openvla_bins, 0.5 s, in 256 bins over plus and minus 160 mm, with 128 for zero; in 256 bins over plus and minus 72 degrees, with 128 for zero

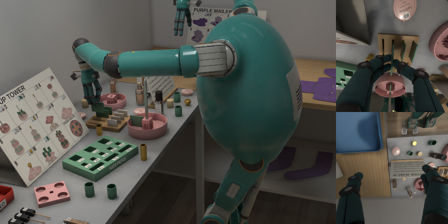R 73 -377 2217, 4 90 43, -37 41 -83, 126, tips 0 -75 146, 12 74 147, -12 74 147. L -293 -41 2024, 19 91 36, 36 -41 84, 0, tips 0 8 144, 12 -7 146, -12 -7 146. Base. Camera 914, -4 -90 -42

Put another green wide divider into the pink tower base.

128 128 128 128 128 128 255 128 128 128 128 128 128 128 128 128 146 136 53 126 75 106 0 128 128 128 128 128 128 128 128 128 128 128 128
